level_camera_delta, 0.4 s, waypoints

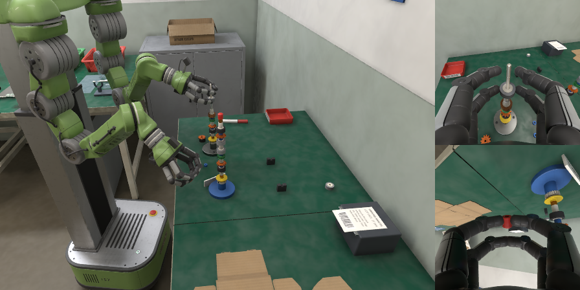R -79 553 666, 68 67 -29, 40 0 92, 7, tips 18 -12 130, 18 12 130, -18 5 129, -18 -5 130. L -31 430 991, 91 37 -17, -19 0 -98, 19, tips 18 18 146, 18 -17 146, -18 -20 147, -18 21 147. Base. Camera 678, -1 55 84, 100 2 0

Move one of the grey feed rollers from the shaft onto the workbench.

R500500500500500500493t500516489i495475480m500476481r500524481 L499425499500500500502t500501500i500498500m500501500r500497500 B500500500
